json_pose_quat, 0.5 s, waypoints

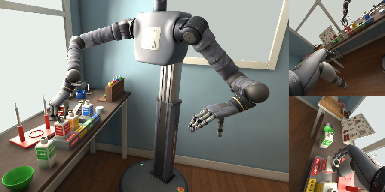R 553 -202 933, 2 1 -100, 99 17 2, 19, tips 16 30 124, 24 64 125, 6 64 125, -10 43 56, -22 41 51. L 291 431 1015, 18 -19 -96, -65 72 -26, 96, tips 15 12 123, 21 -106 124, 4 -106 125, -13 -107 122, -28 -104 102. Base. Camera 920 651 1362, -72 -61 -33, -66 75 4
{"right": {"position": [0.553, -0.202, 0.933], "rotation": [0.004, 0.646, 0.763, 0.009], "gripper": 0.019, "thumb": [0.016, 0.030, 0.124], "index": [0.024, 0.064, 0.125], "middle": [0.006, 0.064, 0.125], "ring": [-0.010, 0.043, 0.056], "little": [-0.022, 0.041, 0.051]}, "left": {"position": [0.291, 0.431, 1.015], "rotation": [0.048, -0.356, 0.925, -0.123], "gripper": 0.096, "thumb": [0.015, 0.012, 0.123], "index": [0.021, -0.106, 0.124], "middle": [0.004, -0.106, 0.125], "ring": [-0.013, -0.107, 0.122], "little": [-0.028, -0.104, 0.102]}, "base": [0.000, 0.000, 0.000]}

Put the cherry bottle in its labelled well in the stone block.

{"right": {"position": [0.553, -0.203, 0.922], "rotation": [0.005, 0.646, 0.763, 0.010], "gripper": 0.005, "thumb": [0.016, 0.035, 0.123], "index": [0.023, 0.061, 0.124], "middle": [0.006, 0.062, 0.124], "ring": [-0.011, 0.043, 0.056], "little": [-0.021, 0.041, 0.051]}, "left": {"position": [0.291, 0.431, 1.014]}}
